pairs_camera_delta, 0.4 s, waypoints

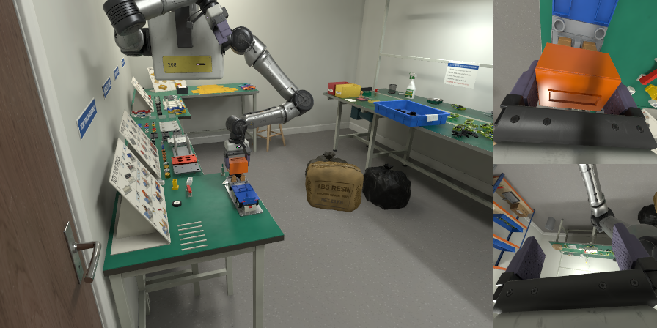R -85 -491 1199, 44 87 22, -20 -15 97, 94. L -41 -2 1362, 1 92 40, -96 12 -26, 79. Base. Camera 674, -1 -92 -40

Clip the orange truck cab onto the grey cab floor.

R: position x=+0 y=+0 z=+0 | L: position x=-2 y=+12 z=+7 grip=-10 | base forward=+0 left=+0 turn_left=+0.0
